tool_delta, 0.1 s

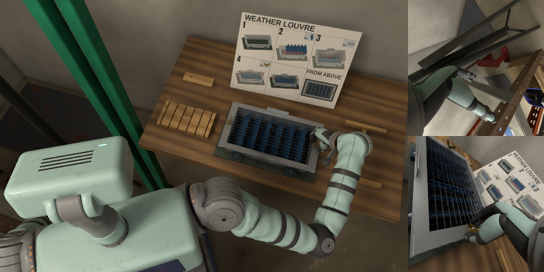R 341 1020 471, -1 100 0, -37 0 93, 26, tips 13 20 105, 18 59 106, 3 59 106. L -515 1230 378, -58 49 -65, 51 -40 -76, 81, tips 13 10 103, 18 -89 104, 3 -90 105. Base. Camera 1968, -4 89 45, 100 5 0

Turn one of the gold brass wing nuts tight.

R500499489499500499501t500500500i500500500m500500500 Lt500500500i500500500m500500500 B500500500
